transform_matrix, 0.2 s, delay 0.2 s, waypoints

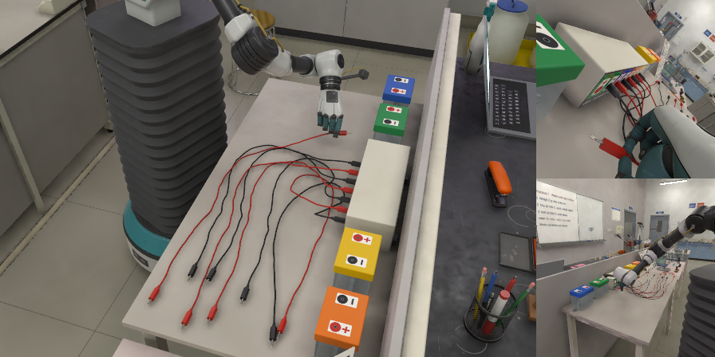R 115 -618 52, -19 -14 -97, -73 -64 23, 0, tips 17 36 106, 19 54 107, 7 45 63, -10 43 56, -22 42 50. Base. Camera -950 -1302 1019, 55 49 -67, 67 -75 0
matrix: 0.658 -0.729 -0.190 0.115 -0.753 -0.643 -0.138 -0.618 -0.022 0.234 -0.972 0.052; gripper: 0.000; thumb: 0.017 0.036 0.106; index: 0.019 0.054 0.107; middle: 0.007 0.045 0.063; ring: -0.010 0.043 0.056; little: -0.022 0.042 0.050
base: 0.000 0.000 0.000

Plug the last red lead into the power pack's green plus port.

matrix: 0.424 -0.876 -0.228 0.071 -0.906 -0.407 -0.118 -0.651 0.010 0.257 -0.966 0.042; gripper: 0.001; thumb: 0.018 0.040 0.104; index: 0.020 0.050 0.105; ring: -0.010 0.044 0.056; little: -0.021 0.041 0.051
